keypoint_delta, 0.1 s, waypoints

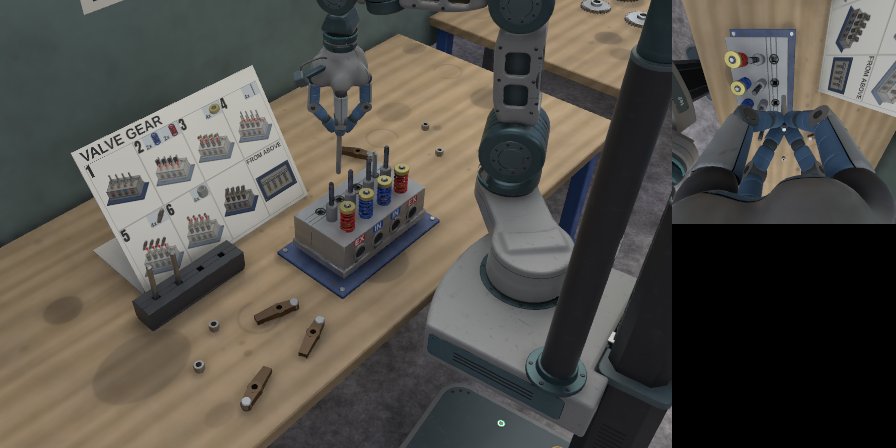R 2 742 1113, -1 100 0, -3 0 100, 6, tips 0 -13 157, 13 0 157, 0 12 158, -12 0 158. Base. Camera 996, -1 67 75, 100 1 0

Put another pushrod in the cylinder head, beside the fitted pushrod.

R516505512502500506502500494t500503499i494500497m500494497r506500497 B500500499
